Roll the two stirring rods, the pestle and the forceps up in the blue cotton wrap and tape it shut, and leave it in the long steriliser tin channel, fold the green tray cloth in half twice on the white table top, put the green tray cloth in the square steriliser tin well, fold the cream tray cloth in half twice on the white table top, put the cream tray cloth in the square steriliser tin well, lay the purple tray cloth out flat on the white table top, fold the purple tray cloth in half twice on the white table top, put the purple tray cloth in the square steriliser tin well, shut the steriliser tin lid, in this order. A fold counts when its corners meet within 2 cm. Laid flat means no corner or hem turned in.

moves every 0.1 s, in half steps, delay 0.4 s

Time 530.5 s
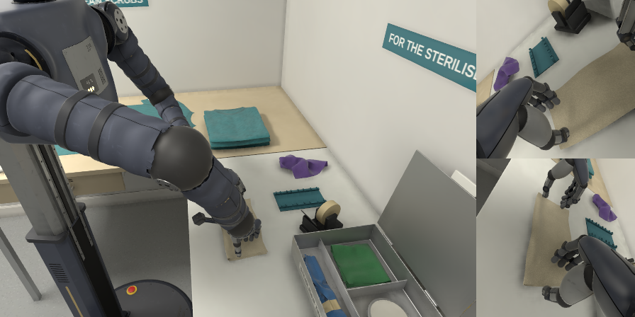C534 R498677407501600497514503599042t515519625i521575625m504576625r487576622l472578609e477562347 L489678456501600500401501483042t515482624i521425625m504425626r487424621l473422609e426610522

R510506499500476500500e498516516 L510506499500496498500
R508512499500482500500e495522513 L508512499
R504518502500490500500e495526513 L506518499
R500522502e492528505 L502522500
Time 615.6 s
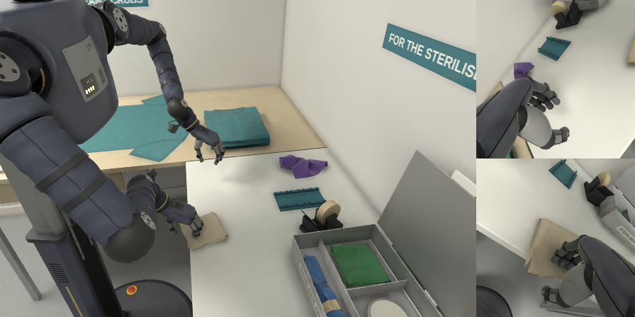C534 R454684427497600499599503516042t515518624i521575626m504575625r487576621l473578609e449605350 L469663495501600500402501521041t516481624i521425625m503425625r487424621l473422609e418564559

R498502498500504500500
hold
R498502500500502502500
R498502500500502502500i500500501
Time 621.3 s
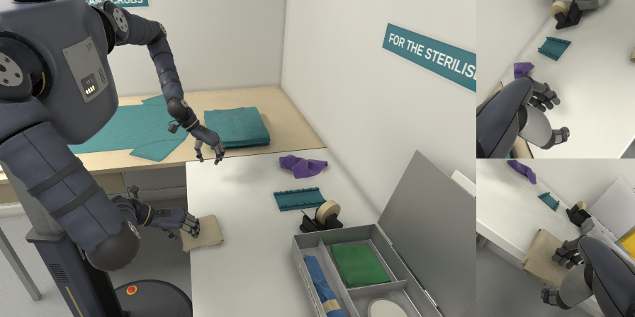C534 R454685426532594507592467521050t515514624i521580625m504579625r487580621l473582609e440611350 L469663495501600500402501521041t516481624i521425625m503425625r487424621l473422609e418564559

R498506498504500481500
R498506500504500481500e473516509
R498506500506500481500e462518504
R498508498506500483500e460516502
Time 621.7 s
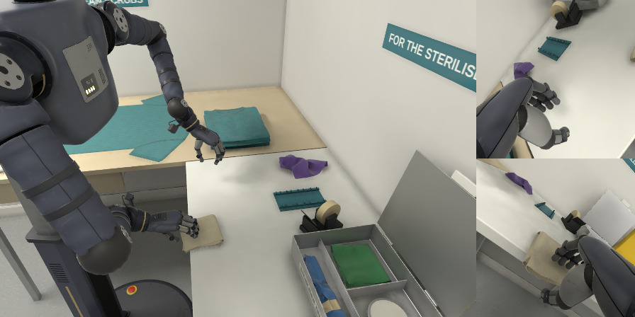C534 R454687426544589511587455522050t515514624i521580625m504579625r487580621l473582609e436614350 L469663496501600500402501521041t516481624i521425625m503425625r487424621l473422609e418564559

R500508498504500483500e462514506
R510506501503500488500e479510508
R521502506501500492500e491506507
R525502507e494502503
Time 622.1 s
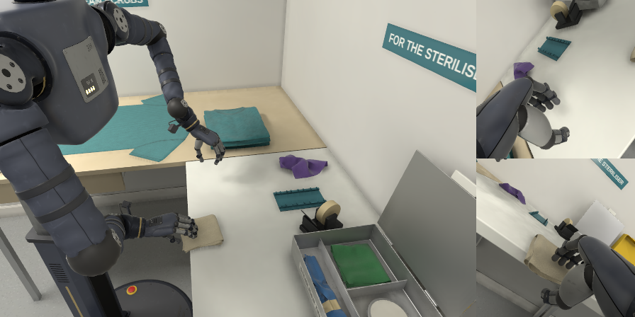C534 R454688426556582514579442520050t515514624i521580625m504579625r487580621l473582609e429617352 L469663495500600500402501521041t516481624i521425625m503425625r487424621l473422609e418564559

R523502506e496500500
R514500503e498500498
hold
hold
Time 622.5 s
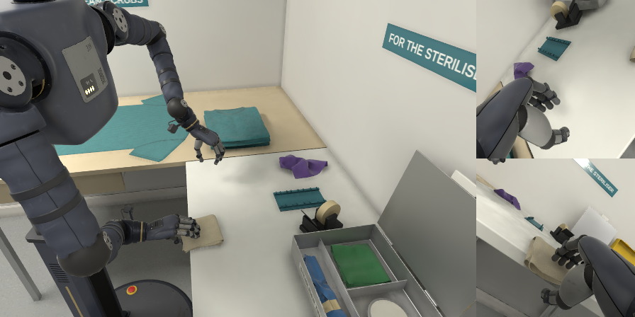C534 R457689427563576515574436519050t515514624i521580625m504579625r487580621l473582609e424619353 L469663495501600500402501521041t516481624i521425625m503425625r487424621l473422609e418564559

hold
R498494500t500504500i500496500m500496500r500496500l500496500
R496490498t500512500i500488500m500489500r500488500l500488500
R494488499t500512500i500488500m500489500r500488500l500488500
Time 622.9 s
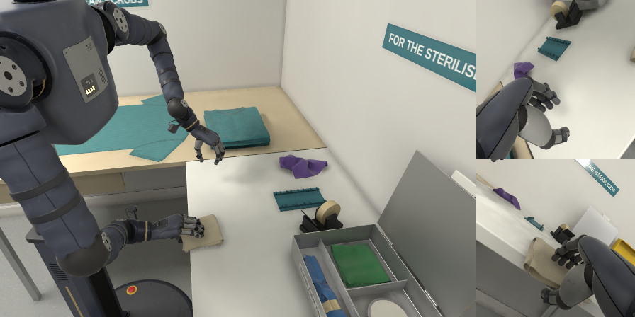C534 R460689428563577515574436519050t515514624i521580625m504579625r487580621l473582609e423619353 L469663495501600500402501521041t516481624i521425625m503425625r487424621l473422609e418564559

R494488499t500511500i500489500m500489500r500489500l500490500
R496490498t500503500m500495500r500495500
R498490498t500503500m500497500r500497500
R498488498t500502499i500497499r500494500l500494500
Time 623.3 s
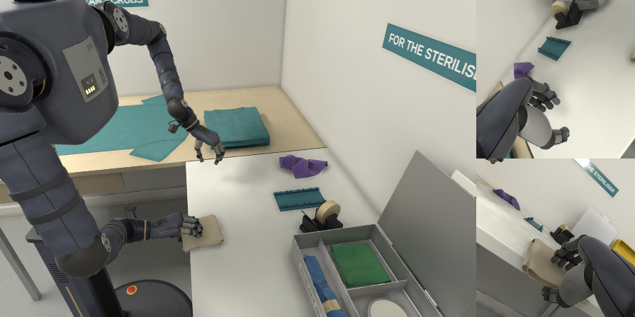C534 R459687427563577515574436519037t515521624i521572626m504573625r487573622l473574609e423619352 L469663495501600500402501521041t516481624i521425625m503425625r487424621l473422609e418564559

R498488498t500507499i500495499m500498500l500494500
R498488500t500508498i500495499r500495500l500495500
R498488500t500500501i500501500m499500500r500499500l500499500
R498488500i500504501r500505500l500505500
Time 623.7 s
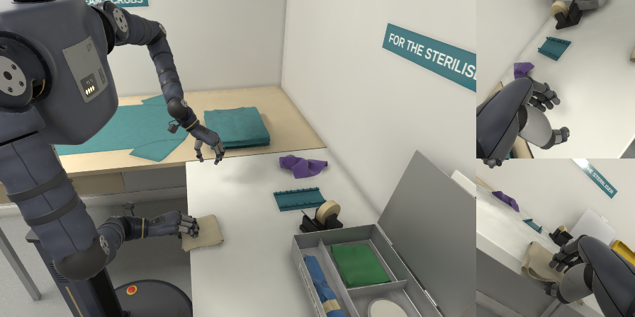C534 R458685427563577515574436519023t515527624i521565626m504565625r487565622l473567609e423619351 L469663495501600500402501521041t516481624i521425625m503425625r487424621l473422609e418564559

R500490498m500501500
R504490500t500499500
R508492501
hold
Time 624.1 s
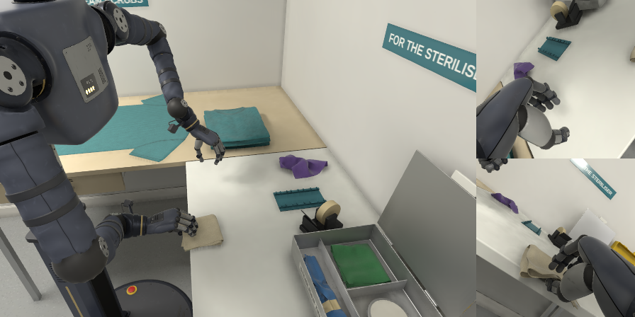C534 R458682427563577515574436519016t515532624i521561625m504564625r487560622l472562609e424618349 L469663495501600500402501521041t516481624i521425625m503425625r487424621l473422609e418564559

hold
hold
Rt500505500i500494500m500495500r500495500l500495500
hold
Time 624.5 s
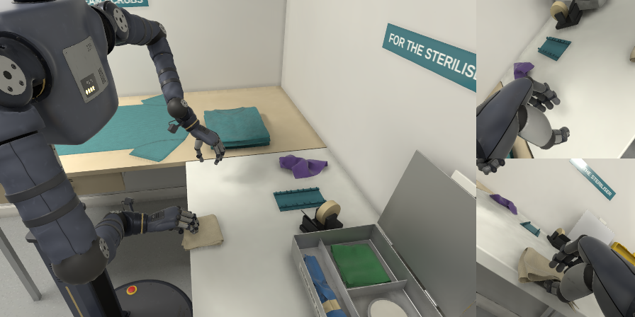C534 R459680427563577515574436519020t515530624i521564626m504565625r487565622l472567609e424618348 L469663495501600500402501521041t516481624i521425625m503425625r487424621l473422609e418564559

Rt500505500i500494500r500495500l500495500
Rt500504500i500494500m500495500r500495500l500495500
Rt500504500i500494500m500495500r500495500l500495500
Rt500504500i500493499m500495500r500494500l500495500
Rt500505500i500493499m500495500r500494500l500494500
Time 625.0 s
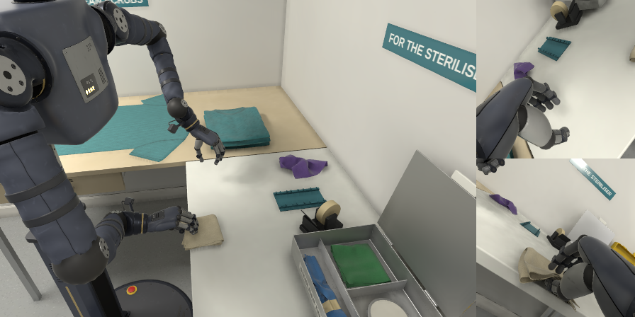C534 R459680427563577515574436519012t515533624i521559626m504560625r487561622l472563609e424618348 L469663495501600500402501521041t516481624i521425625m503425625r487424621l473422609e418564559

Rt500505500i500493499m500495500r500494500l500494500
Rt500507499i500493498m500494499r500494500l500494500
Rt500503499m500494499r500495500l500495500
Ri499497499m500493499
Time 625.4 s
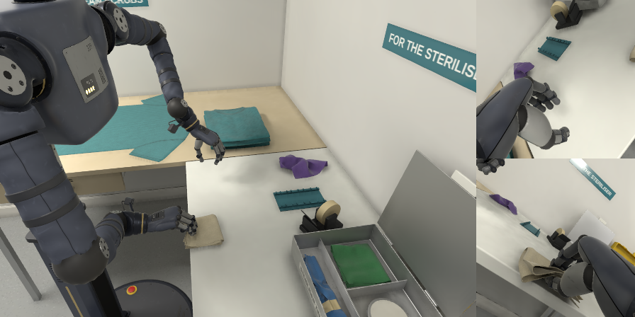C534 R459680427563577515574436519003t515537625i521554626m504556625r487555622l472557609e424618348 L469663495501600500402501521041t516481624i521425625m503425625r487424621l473422609e418564559

Rt500512497i499495498m500497498
Rt501517496i499493498m500497498
Rt501518495
hold
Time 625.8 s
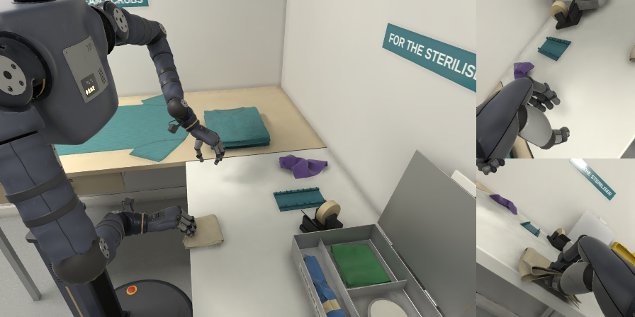C534 R459680427563577515574436519002t515534626i522550625m504552626r487548622l472550610e424618348 L469663495501600500402501521041t516481624i521425625m503425625r487424621l473422609e418564559

hold
hold
hold
hold
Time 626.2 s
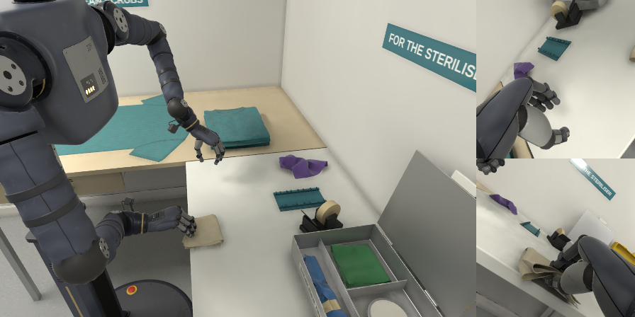C534 R459680427563577515574436519001t515536626i522552626m503552626r487547622l472549609e424618348 L469663495501600500402501521041t516481624i521425625m503425625r487424621l473422609e418564559

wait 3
R506486501 L500496500
R512474503500500502500e517492490 L502492502
R514466503500500504500e521488488 L504488502500498500500
R516462500498500504500e518488484 L504486502
R520458500498500504500e520486480 L506484503500498500500
R524454498498500504500e522484480 L508482503500498500500
R530450495499500506500e526480475 L511478505500496500500
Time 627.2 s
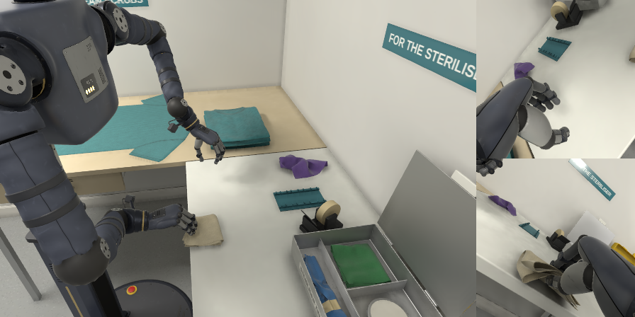C534 R460678428562577515575436519001t515536626i522552626m503552626r487547622l472549609e426617347 L469662496501600500402501521041t516481624i521425625m503425625r487424621l473422609e418564559

R535446490499500508500e529476471 L513474507500494500500
R539442488497500508500 L517472508
R541442488497500510500 L519470506500496500500
R543442488497500510500 L519470506500494500500
